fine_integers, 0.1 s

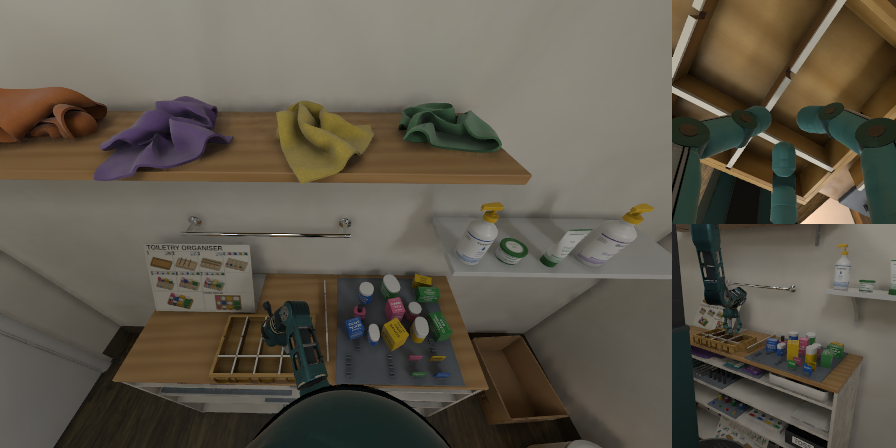R 377 231 89, 5 -1 -100, 20 -98 2, 23, tips 0 -20 153, 17 10 152, -17 10 152. Base. Head 8 44. Camera 111 11 943, 71 10 -69, 14 -99 0
37741,23093,8913,31122,3110,747,2341,0,-2002,15263,1734,1001,15226,-1728,998,15243,0,0,0,1392,7667

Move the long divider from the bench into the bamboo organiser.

41518,19064,9105,31132,-2062,566,2388,0,-2073,15246,1731,984,15230,-1773,991,15220,-1,0,0,1390,7668
